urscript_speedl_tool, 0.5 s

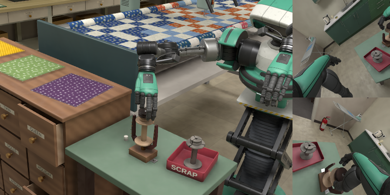R 47 596 1146, -1 100 1, 7 1 -100, 57, tips 15 11 124, 24 83 125, 7 84 125, -10 40 66, -22 39 60. L 420 472 1067, 0 100 0, 56 0 83, 96, tips 15 12 123, 21 -106 124, 4 -106 125, -13 -107 122, -28 -104 102. Base. Camera 780, 2 43 90, 100 -6 0

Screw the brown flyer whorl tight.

speedl(in_tool([-0.014, -0.007, 0.000, 0.00, 0.00, 0.00]), a=5) # right
rq_move(143) # right
set_thumb([0.000, 0.013, 0.000]) # right
set_index([0.000, -0.005, 0.000]) # right
set_middle([0.000, -0.009, 0.000]) # right
set_ring([0.000, 0.000, 0.000]) # right
set_little([0.000, 0.000, 0.000]) # right
speedl(in_tool([0.000, 0.000, 0.000, 0.00, 0.00, 0.00]), a=5) # left
rq_move(0) # left
set_thumb([0.000, 0.000, 0.000]) # left
set_index([0.000, 0.000, 0.000]) # left
set_middle([0.000, 0.000, 0.000]) # left
set_ring([0.000, 0.000, 0.000]) # left
set_little([0.000, 0.000, 0.000]) # left
set_base([0.000, 0.000, 0.000])
